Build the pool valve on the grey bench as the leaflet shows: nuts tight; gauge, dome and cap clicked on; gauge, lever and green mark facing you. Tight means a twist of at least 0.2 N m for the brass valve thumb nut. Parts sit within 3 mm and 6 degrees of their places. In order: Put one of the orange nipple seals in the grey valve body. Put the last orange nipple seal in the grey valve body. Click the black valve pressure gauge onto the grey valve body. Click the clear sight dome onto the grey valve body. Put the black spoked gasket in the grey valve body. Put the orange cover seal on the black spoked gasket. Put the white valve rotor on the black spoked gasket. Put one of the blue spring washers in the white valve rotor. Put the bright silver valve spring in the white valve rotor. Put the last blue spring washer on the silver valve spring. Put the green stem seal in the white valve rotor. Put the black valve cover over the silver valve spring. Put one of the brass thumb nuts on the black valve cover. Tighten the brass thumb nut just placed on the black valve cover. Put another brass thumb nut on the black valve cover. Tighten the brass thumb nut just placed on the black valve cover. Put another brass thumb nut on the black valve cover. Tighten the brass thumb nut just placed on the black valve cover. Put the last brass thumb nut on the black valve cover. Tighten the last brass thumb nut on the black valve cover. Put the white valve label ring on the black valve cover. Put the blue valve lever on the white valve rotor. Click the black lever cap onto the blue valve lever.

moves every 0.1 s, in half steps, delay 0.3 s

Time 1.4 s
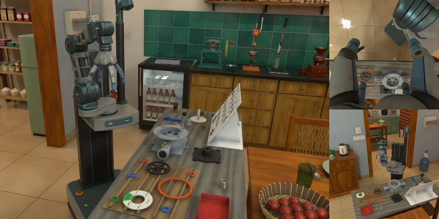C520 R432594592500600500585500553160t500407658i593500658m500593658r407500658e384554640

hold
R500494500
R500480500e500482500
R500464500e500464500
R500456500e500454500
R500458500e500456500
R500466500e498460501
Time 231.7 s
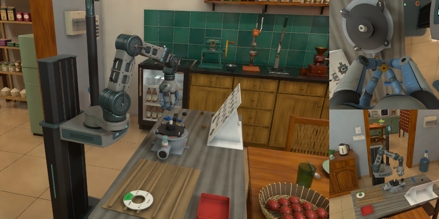C520 R511633620500600500457500590019t500481656i519500657m500519657r481500657e461544573

R467508410498438502500
R471512418498448502500
R479516434498464500500
R482520452498478500500
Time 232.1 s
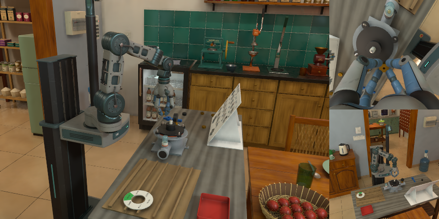C520 R503633599501600501415500552019t500481656i519500657m500519657r481500657e448541560

R490520474500490500500
R496516490500496500500
R500508498
R500502500
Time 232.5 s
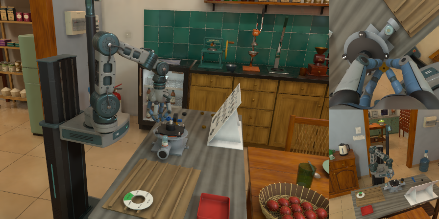C520 R498637584500600500403500526019t500481656i519500657m500519657r481500657e440541555

hold
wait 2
R500504500
R500510500
R500520500
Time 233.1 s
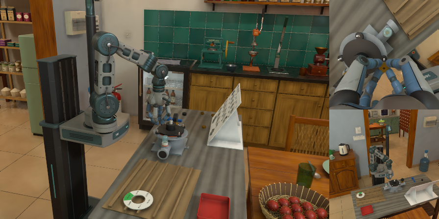C520 R497639583500600500403500524019t500481656i519500657m500519657r481500657e440541554

R500526500
R500526500
R500522500
R500516500
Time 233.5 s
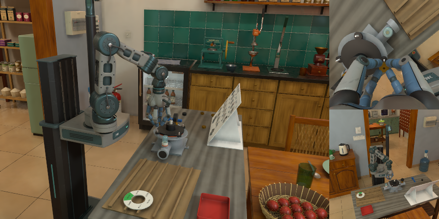C520 R497641583500600500403500524019t500481656i519500657m500519657r481500657e441541555

R498512500
R500508500t500512494m499478488
R500506500
hold
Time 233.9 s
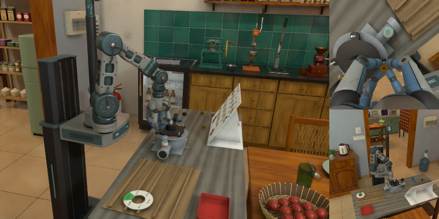C520 R497647583500600500403500524019t500481656i519500657m500519657r481500657e443541556

hold
hold
R500504500500476500500t500511495i482500491m499480489r519500490
R500508500498452500500t500510495i484500491m499482490r517500491
R500510500498442500500t500509496i485499492m499483491
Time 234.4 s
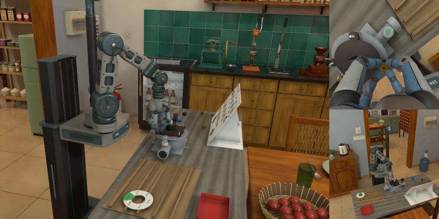C520 R497648583500600500403500524019t500481656i519500657m500519657r481500657e444541557

R500510500500452500500m499484491r516499492
R500506500500514500500i486499493m499484491r515499492
R500504500500582500500t500508496m499484492r514499493
R500504500500616500500i486499493m499485492
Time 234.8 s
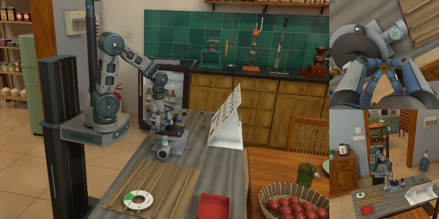C520 R497649583500600499400500496020t500480657i519500657m500519657r480500657e445541557

R500502500500624500500i486499493m499485492r514499493e496506502
R500502500500624500500m499485492r514499493
R500502500500624500500t500508497m499485493
R500502500500624500500i487499494m499486493r514499493
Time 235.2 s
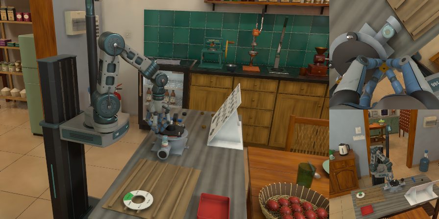C520 R497650583500600500407500536020t500480657i519500657m500519657r481500657e446541557

R500502500500624500500
R500502500500624500500
R500502500500624500500
R500502498500624500500
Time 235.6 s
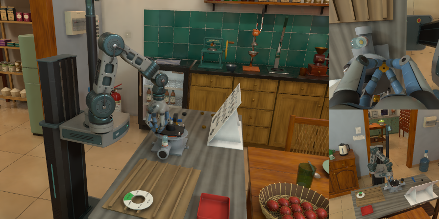C520 R497650583500600500470500595020t500480657i519500657m500519657r480500656e445542558

R500502498502622500500
R500502500502622500500
R500502500500624500500
R500502500500624500500e494506502
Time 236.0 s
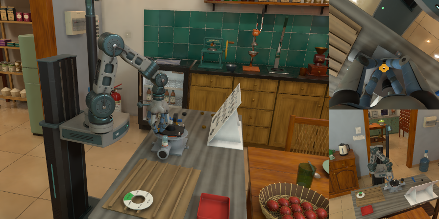C520 R497650583500600500556500583020t500480657i519500657m500519657r480500656e445542558

R500500500500622500500
R498500500500622500500
R500502500502622500500
R500500500502622500500
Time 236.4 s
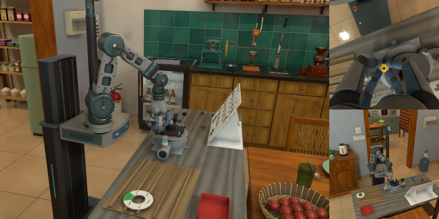C520 R497650583500600500598500519020t500480657i519500657m500519657r480500656e444542558

R498500500500622500500
R500500500500622500500
R500500500500622500500
R500500500500622500500e494506504
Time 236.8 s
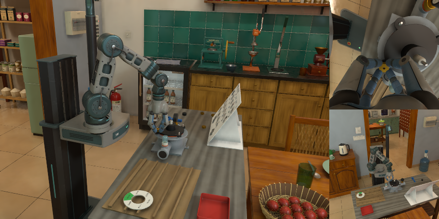C520 R497650583500600500568500427020t500480657i519500657m500519657r480500656e444543558

R500500500500622500500
R498500500500622498500
R500500500500612500500
R500500500500572500500
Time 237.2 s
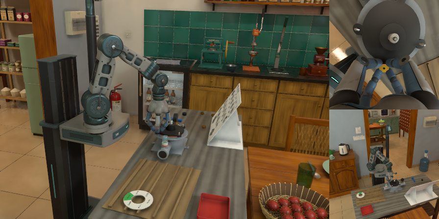C520 R497650583500600500486500401020t500480657i519500657m500519657r480500657e444543558

hold
R500500500500504500500
hold
Ri487499493m499486493r513499493
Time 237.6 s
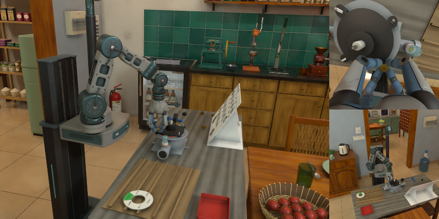C520 R497650583500600500422500437020t500480657i519500657m500519657r480500656e443544558

Rt500504498i493499497m499493497r507499497
R500500500500498500500t500499500i500500501m500499500r501500500
R500500500500470500500t500498500i502500500m500502500r498500500
R500500500500424500500t500496500i504500500m500504500r496500500
R500500500500390500500t500493500i508500500m500508500r492500500
R500500500500380500500t500492500i509500500m500509500r491500500
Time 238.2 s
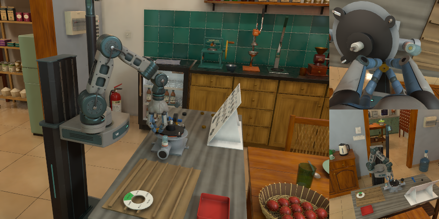C520 R497650583500600500423500436022t500479657i520500658m500520657r479500657e443544558

R500500500500378500500t500495500i506500500m500506500r495500500
R500500500500378500500i502500500
R500500500500378500500
R500500500500380500500
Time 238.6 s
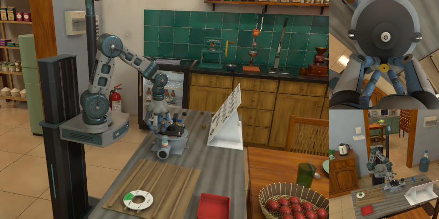C520 R497650583500600500490500400037t500472657i528500658m500528657r472500657e443543558

R500500500500380500500e500504502
R500500500500380500500
R500500500500378500500
R502500500500378500500
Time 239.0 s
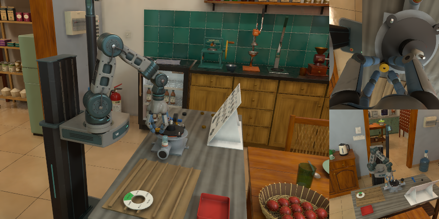C520 R497650583500600500571500430040t500471657i529500657m500529657r471500657e444542558

R500500500500380500500
R498500500500380500500
R500500500498378500500
R502500502498378500500
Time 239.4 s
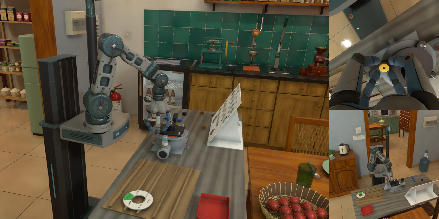C520 R497650583500600501599500512040t500471657i529500657m500529657r471500657e444542558

R500500500500380500500
R500500500500380500500
R500500500500380500500
R500500500500378500500
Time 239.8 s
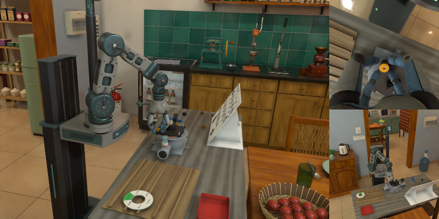C520 R497650583500600500553500585040t500471657i529500657m500529657r471500657e445542558

R498500500500378500500
R500500500500380498500
R500500500500380498500
R500500500498378500500
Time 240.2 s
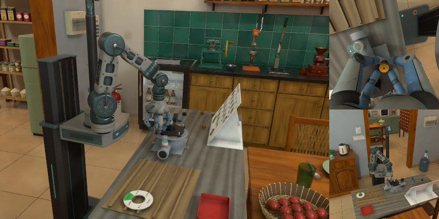C520 R497650583499600500467500595040t500471657i529500657m500529657r471500657e445542557

R500500500498378500500
R500500500500380500500
R500500500500406500500
R500500500500452500500
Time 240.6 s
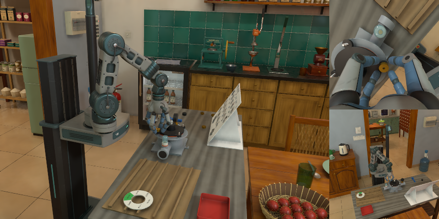C520 R497650583500600500410500544040t500471657i529500657m500529657r471500657e446541557

hold
hold
hold
Rt500511500i488500500m500489500r511500500
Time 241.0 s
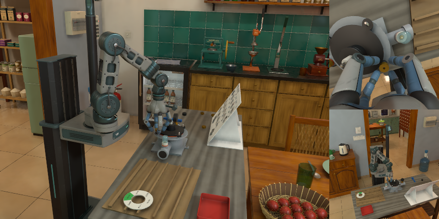C520 R497650583500600500402500480040t500471657i529500657m500529657r471500657e446541558

hold
Rt500511500m500489500r511500500
R500500500500510500500t500501499i496500498m500497499r503500499
R500500500500550500500t500504496i491500494m500493495r507500495
R500500500500594500500t500507495i487500492m500489493r511500493e494506500
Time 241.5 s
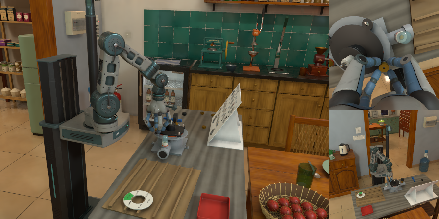C520 R497650583500600500402500480026t500478657i522500658m500523658r477500657e446541557

R500500500500618500500t500506497i490500495m500492495r509500495
R500498500500622498500i490500495m500491496r509500496
R500498500500622500500t500506497i489500494m500490495r511500494
R500498500500622500500i488500494m500489495r512500494
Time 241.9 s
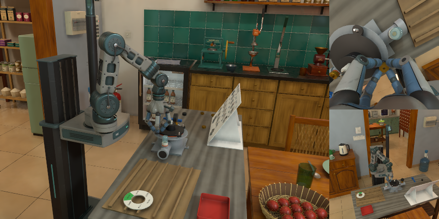C520 R497650583500600500401500516021t500480656i520500657m500520656r480500656e445541557

R500498500500622500500
R500496500500622500500
R500496500500622500500
R500498500500622500500
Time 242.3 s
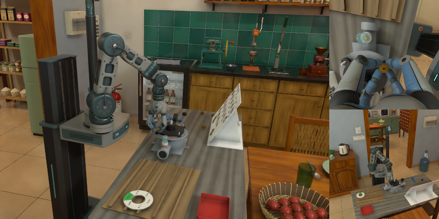C520 R497650583500600500441500581021t500480656i519500656m500520656r480500656e445542558

R500498500500622500500
R500496500502622500500
R500496500502622500500
R500498500500622500500e494506502
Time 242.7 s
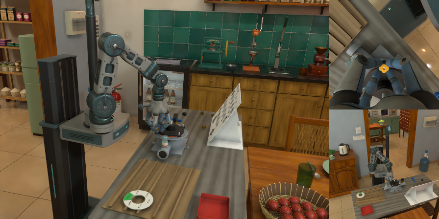C520 R497650583500600500527500596021t500480656i519500656m500520656r480500656e445542558

R500496500500620500500
R500496498500620500500
R500498500500622500500
R500496500500622500500
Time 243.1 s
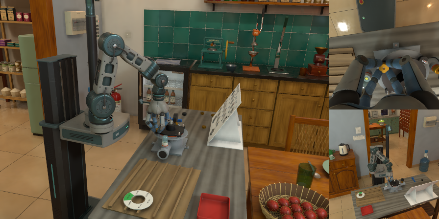C520 R497650583500600500596500529021t500480656i519500656m500520656r480500656e445542558

R498496500500622498500
R498496500500622500500
R498496500502622500500
R500496500502622500500e490506502
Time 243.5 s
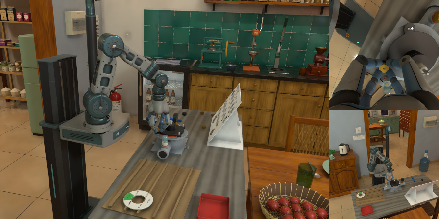C520 R497650583500600500588500453021t500480656i519500656m500520656r480500656e445543558

R498496500500622500500
R498496500500622500500
R500498500500620500500
R498496500500612500500
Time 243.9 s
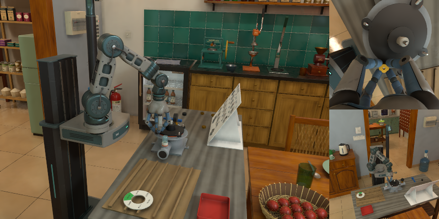C520 R497650583500600500507500400021t500480656i519500656m500520656r480500656e444543558

R498496500500572500500
R500496500500528500500
hold
Rt500503499i492499496m500494497r507499497
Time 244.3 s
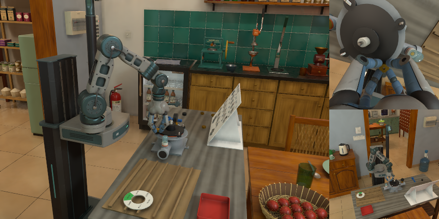C520 R497650583500600500429500430021t500480656i519500656m500520656r480500656e443544559

Ri492499496r507499497
Ri492499497r507499497
Ri492499497m500493497r507499497
R498494500i492499497r508499497
Ri492499496r508499496
Ri492499496r508499496
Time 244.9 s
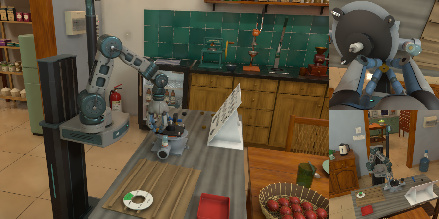C520 R497650583500600500421500439022t500480656i520500657m500520656r480500656e443544559

Ri492499496r507499496
Ri492498496r507498496
Ri492498496r507498497
R500496500500498500500t500502499i496499498m500497498r504499498
R500496500500496500500t500501500i500500501m500501500r500500501
R500496500500470500500t500498500i502500500m500502500r498500500
R500496500500424500500t500496500i504500500m500504500r496500500
R498498500500392500500t500493500i508500499m500506500r494500500
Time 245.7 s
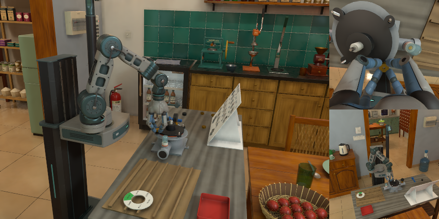C520 R497650583500600500421500439022t500479656i520500657m500520656r480500656e443544558

R500500500500380500500t500493500i508500499m500507500r494500500
R500500500500378500500t500496501i505500500m500505501
R500500500500378500500r497500501
R500500500500380500500
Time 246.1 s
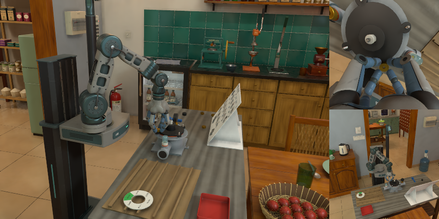C520 R497649583500600500458500409030t500475656i524500657m500524656r476500657e443543558

R500500500500380500500
R500500500500378500500
R500500500500378500500e498504500
R500500500500380500500
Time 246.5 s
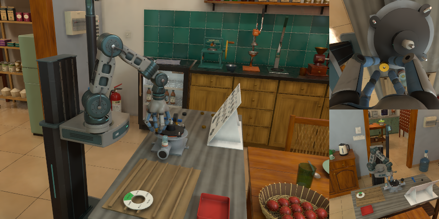C520 R497649583500600500544500410039t500471657i529500657m500529657r471500657e444542558

R500500500500380500500
R502500500500378500500
R500500500500378500500
R498500500500380500500
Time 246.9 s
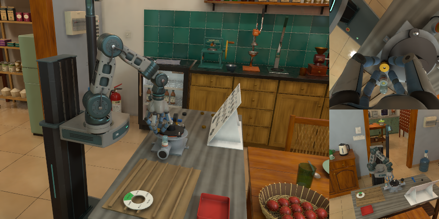C520 R497649583500600500595500467039t500471657i529500657m500529657r471500658e444543557

R500500500500380500500
R500500500498378500500
R500500500498378498500
R500500500500380500500
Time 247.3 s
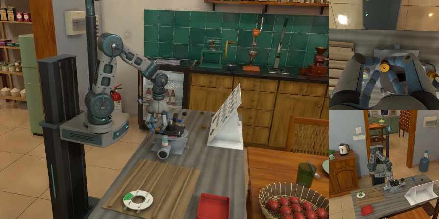C520 R497649583500600501578500562039t500471657i529500657m500529657r471500658e444542557

R500500500500380500500
R500500500500380500500
R500498500500378500500
R500500500500378500500
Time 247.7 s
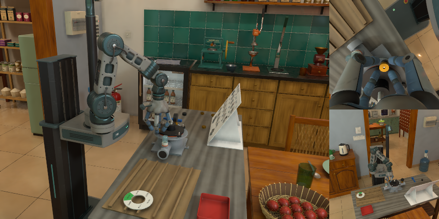C520 R497649583500600500501500600039t500471657i529500657m500529657r471500658e445542557

R500500500500380500500
R500500500500380498500
R500500500500378498500
R500500500500406500500
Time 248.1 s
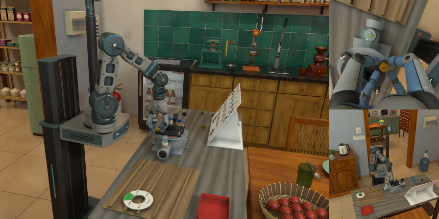C520 R497649583500600500423499563039t500471657i529500657m500529657r471500658e445541557

R500500500498454500500
hold
R498500500500500500500
hold
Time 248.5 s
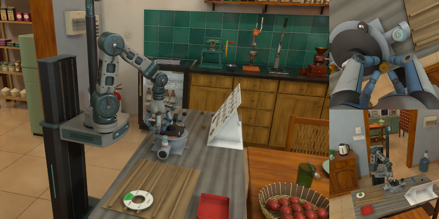C520 R497649583500600500401500487039t500471657i529500657m500529657r471500658e445541557

R500500500500500500500
hold
Rt500506500i495500500m500494500r506500500
Rt500512500i489500500m500488500r512500500
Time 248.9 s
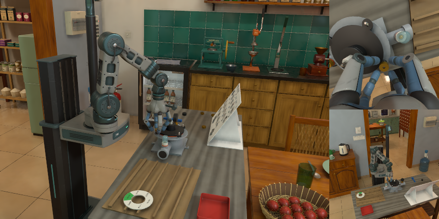C520 R497649583500600500402500481039t500471657i529500657m500529657r471500658e445541557

Ri489500500
Rt500503499i495500499m500495499r505500498
R500500500500510500500t500504496i493500496m500493495r508500495
R500500500500550500500t500508494i487500492m500487492r513500492
R500500500500594500500
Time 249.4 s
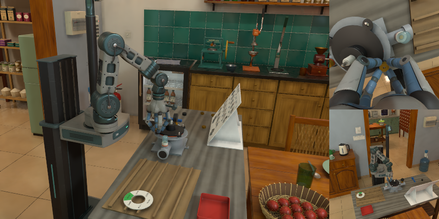C520 R497649583500600500402500481023t500479658i522500658m500521658r479500658e445541557

R500498500500618500500i488500494
R500498500500622500500
R500498500500622500500
R500498500500622500500e492506500
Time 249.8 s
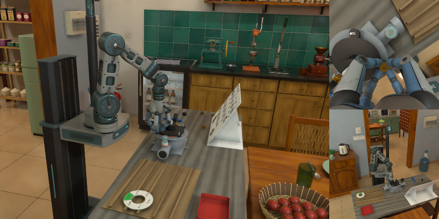C520 R497650583500600500404500527022t500479656i521500656m500520656r480500656e446541557

R498498500500622500500
R498498500500622500500
R500498500500622500500
R500498500500622500500
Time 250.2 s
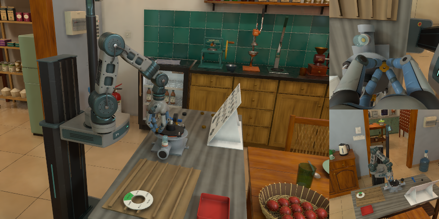C520 R497650583500600500461500592022t500479656i521500656m500520656r480500656e445542557

R498498500500620500500
R500498500500620500500
R498498500500622500500
R498498500502622500500
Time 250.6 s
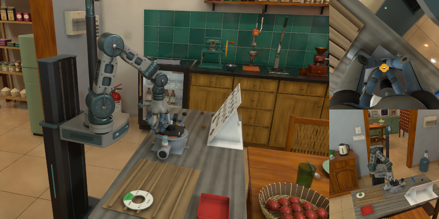C520 R497650583500600500548500588022t500479656i521500656m500520656r480500656e445542558

R500498500502622500500
R500498500500622500500
R500500500500622500500e494506504
R500500500500622500500
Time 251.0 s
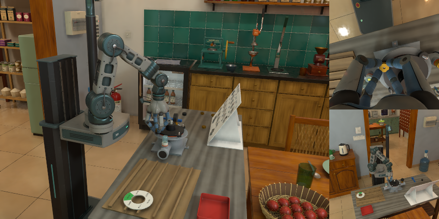C520 R497650583500600500598500518022t500479656i521500656m500521656r480500656e445542557

R498498500500622500500
R500500500500622500500
R500500500500622500500
R500500500500622498500
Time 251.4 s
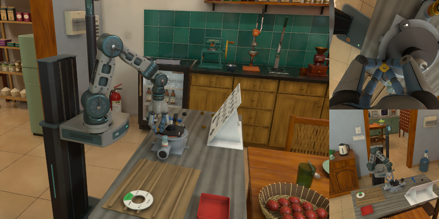C520 R497650583500600500575500434022t500480656i521500656m500521656r480500656e444543558

R500500500500620500500
R500500500500620500500
R500500500500622500500
R500500500500614498500e492506502
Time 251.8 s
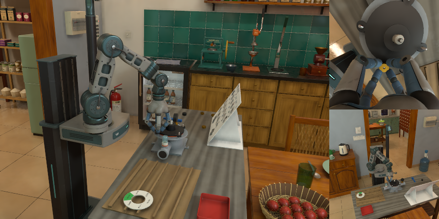C520 R497650583500600500507500400022t500479656i521500656m500520656r480500656e444543558

R500500500500572500500t500507498i488499494r512499495
R500500500500528500500
R500500500t500507497i488499494r511499495
Ri488499494r512499494
